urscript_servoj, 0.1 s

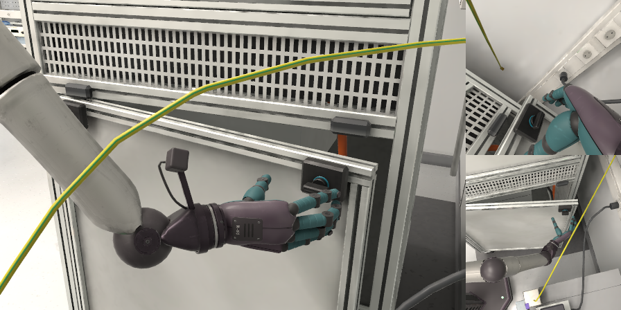R joints 56 67 14 76 120 57 -67, 662 -369 1220, 82 57 -1, 57 -82 0, 96, tips 15 -10 124, 21 100 126, 4 104 126, -13 105 122, -28 103 103. Torso joints 924. Camera 350 -910 1529, 33 86 -38, 93 -36 0
servoj([0.9775, 1.1697, 0.2492, 1.3214, 2.0952, 0.9974, -1.1627])
rq_move(0)
set_thumb([0.015, -0.010, 0.124])
set_index([0.021, 0.100, 0.126])
set_middle([0.004, 0.104, 0.126])
set_ring([-0.013, 0.105, 0.122])
set_little([-0.028, 0.103, 0.103])
set_torso([0.924])

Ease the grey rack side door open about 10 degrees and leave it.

servoj([1.0130, 1.1468, 0.2404, 1.3786, 2.0776, 1.0369, -1.1725])
set_thumb([0.015, -0.012, 0.123])
set_index([0.021, 0.106, 0.124])
set_middle([0.004, 0.106, 0.126])
set_ring([-0.013, 0.107, 0.122])
set_little([-0.029, 0.105, 0.102])
